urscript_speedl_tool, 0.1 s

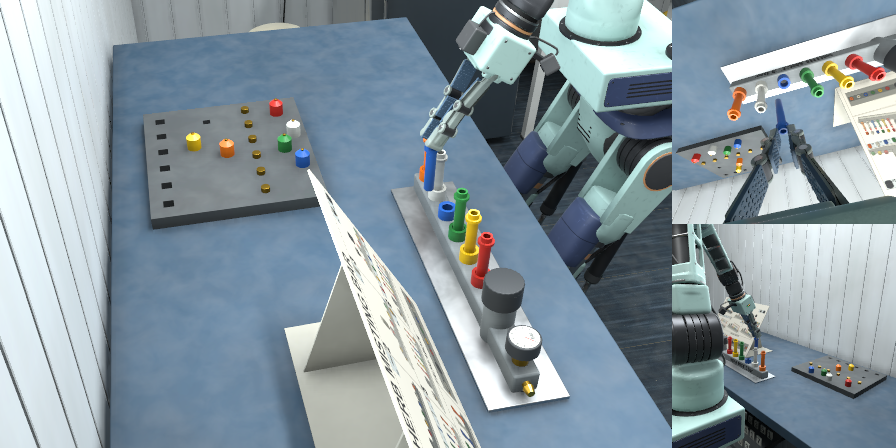R 144 652 1034, -49 86 -10, 20 0 -98, 15. Base. Camera 834, 0 62 78, 100 1 0

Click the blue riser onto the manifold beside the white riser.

speedl(in_tool([0.069, 0.043, 0.039, 0.00, 0.00, 0.00]), a=5)
rq_move(255)
set_base([0.000, 0.000, 0.00])
